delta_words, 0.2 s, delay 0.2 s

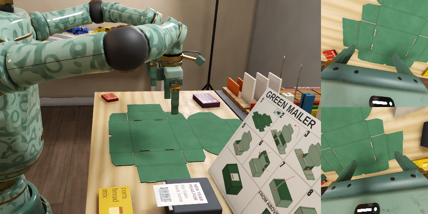R 48 360 897, 5 100 2, 15 1 -99, 110. L -17 360 1138, 6 100 2, 16 1 -99, 107. Base. Camera 542, 2 39 92, 100 -4 0

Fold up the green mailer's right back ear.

R right 50 down 89 near 2 tipaway 1 tipleft 2 L right 16 down 85 near 33 tipnear 1 tipleft 2 close 6 B500500500
